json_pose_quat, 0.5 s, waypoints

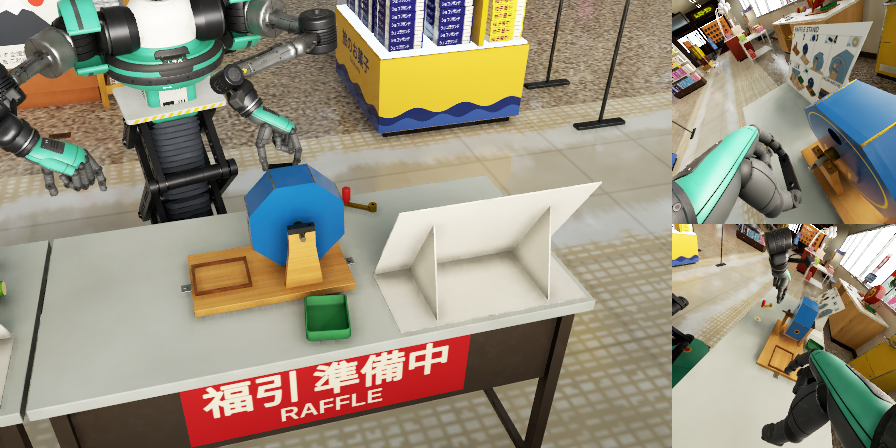R 563 -322 264, -17 6 -98, 29 96 0, 54, tips 15 0 124, 15 94 125, 6 43 74, -10 41 66, -21 39 60. L 564 109 206, 21 -8 -97, -30 -96 2, 33, tips 15 -12 124, 15 -76 125, 6 -45 63, -10 -43 56, -22 -42 51. Base. Camera 1804 -356 951, -74 36 -57, 44 90 -1
{"right": {"position": [0.563, -0.322, 0.264], "rotation": [0.088, -0.148, -0.985, -0.015], "gripper": 0.054, "thumb": [0.015, 0.000, 0.124], "index": [0.015, 0.094, 0.125], "middle": [0.006, 0.043, 0.074], "ring": [-0.010, 0.041, 0.066], "little": [-0.021, 0.039, 0.060]}, "left": {"position": [0.564, 0.109, 0.206], "rotation": [0.025, 0.982, -0.148, 0.112], "gripper": 0.033, "thumb": [0.015, -0.012, 0.124], "index": [0.015, -0.076, 0.125], "middle": [0.006, -0.045, 0.063], "ring": [-0.010, -0.043, 0.056], "little": [-0.022, -0.042, 0.051]}, "base": [0.000, 0.000, 0.000]}

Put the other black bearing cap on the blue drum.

{"right": {"thumb": [0.016, 0.000, 0.124], "ring": [-0.010, 0.041, 0.065], "little": [-0.021, 0.039, 0.059]}, "left": {"position": [0.583, 0.112, 0.198], "rotation": [0.014, 0.985, -0.104, 0.133], "gripper": 0.018, "thumb": [0.019, -0.057, 0.110], "index": [0.022, -0.031, 0.106], "little": [-0.021, -0.041, 0.051]}}
